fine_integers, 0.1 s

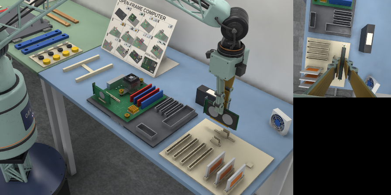R 978 -217 930, 1 0 -100, 70 71 1, 15. Base. Camera 700 -1223 1744, 0 79 -61, 100 1 1
97796,-21653,92997,11868,28940,76,1511,0,0,0

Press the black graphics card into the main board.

92971,-19304,93497,11904,29033,43,3,-4,13,3
